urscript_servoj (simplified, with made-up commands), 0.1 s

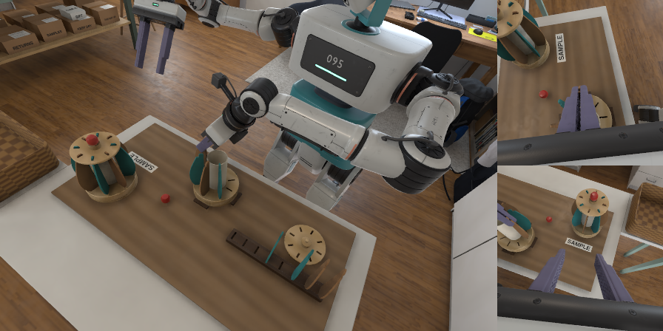R joints 50 76 -17 110 -88 90 3, 481 -375 282, 52 26 -81, 44 -90 0, 56. L joints 92 13 -87 87 -87 60 -3, 491 -127 166, 13 -53 -84, -97 -23 0, 3. Torso joints 349. Base. Camera 792 270 656, -53 -41 -75, -70 70 11
right: servoj([0.8810, 1.3333, -0.2947, 1.9178, -1.5397, 1.5646, 0.0447])
right: rq_move(144)
left: servoj([1.5976, 0.2300, -1.5163, 1.5221, -1.5235, 1.0535, -0.0493])
left: rq_move(249)
set_torso([0.349])
set_base([0.000, 0.000, 0.0000])

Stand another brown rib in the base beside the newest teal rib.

left: servoj([1.5847, 0.2316, -1.5255, 1.5257, -1.5365, 1.0404, -0.0485])
left: rq_move(255)
set_base([0.000, 0.000, -0.0003])
